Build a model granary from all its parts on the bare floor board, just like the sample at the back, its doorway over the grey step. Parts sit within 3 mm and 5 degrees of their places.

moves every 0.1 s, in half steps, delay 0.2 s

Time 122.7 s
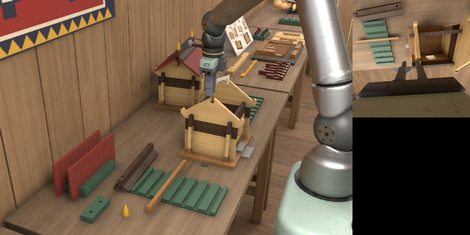C527 R533633558500600500540500592024e579528495

R494506492500492500500
R485516481500480500500
R472528467500464500500
R463538454500452500500
R457544446500444500500
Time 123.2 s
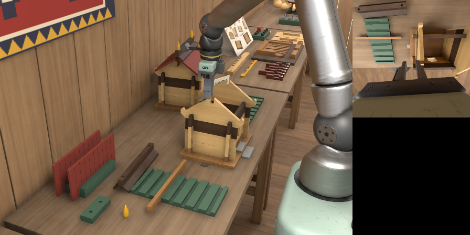C527 R529637554500600500525500597024e577529495

R454548443500438500500
R452550443500436500500
R452550441500438500500
R452548441500438500500
R452550441500438500500
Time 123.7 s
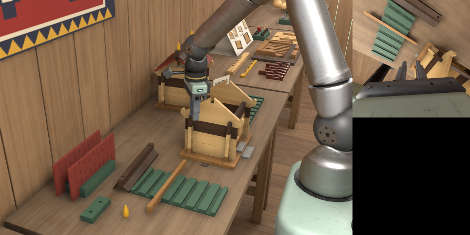C527 R517650538500600500468500595024e571531497

R452554443499438502500
R452560443499438502500
R453572445500440500500
R456584448500444500500
R468588460500458500500
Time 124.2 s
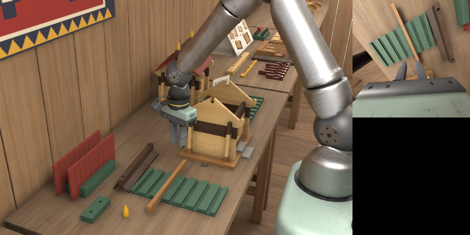C527 R505664524500600500424500564024e562537500

R482582476499474502500
R491560489499488502500
R497536497500496500500
R500518500
R500510500
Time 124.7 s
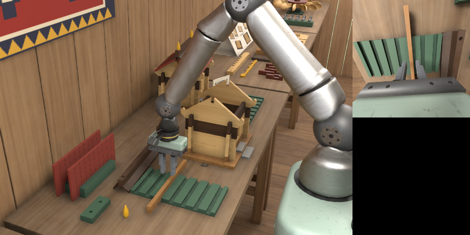C527 R499685516500600500408500540024e547549506

R500504500
hold
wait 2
R502518501
R502534501
R502536501
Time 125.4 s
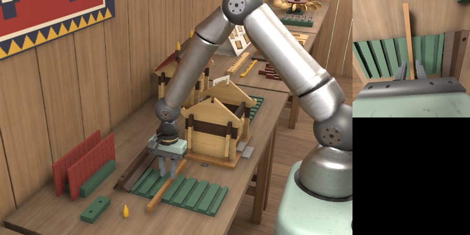C527 R499687516500600500408500540024e544552506

R502528501
R500516500
hold
hold
R500500500500500500476
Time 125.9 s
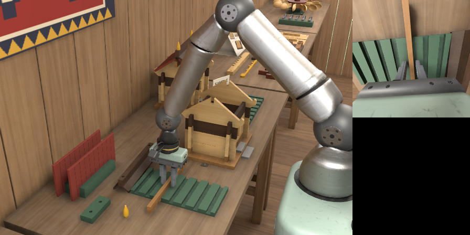C527 R499694516500600500408500540024e541556507

R500500500
hold
hold
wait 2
R500484500
R500462500
